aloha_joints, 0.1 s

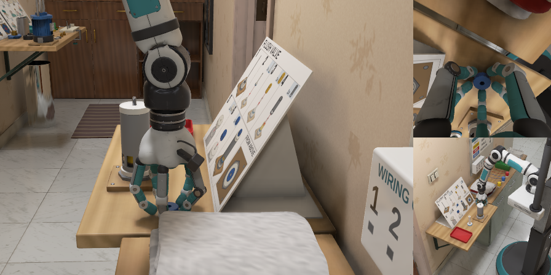R joints -7 68 94 0 18 -159, 563 60 759, 0 0 -100, -97 24 0, 40, tips 0 -28 146, 27 -9 146, 16 23 146, -17 22 146, -27 -9 145. Torso joints 823. Camera 758 -690 1157, -16 93 -33, 98 18 2
[-0.119, 1.194, 1.634, -0.006, 0.311, -2.773, 0.25, 0.000, -0.028, 0.146, 0.027, -0.009, 0.146, 0.016, 0.023, 0.146, -0.017, 0.022, 0.146, -0.027, -0.009, 0.145, 0.823]

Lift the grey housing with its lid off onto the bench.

[-0.120, 1.140, 1.673, -0.007, 0.326, -2.766, 0.40, 0.000, -0.040, 0.147, 0.039, -0.013, 0.147, 0.024, 0.033, 0.147, -0.024, 0.032, 0.147, -0.039, -0.013, 0.146, 0.823]
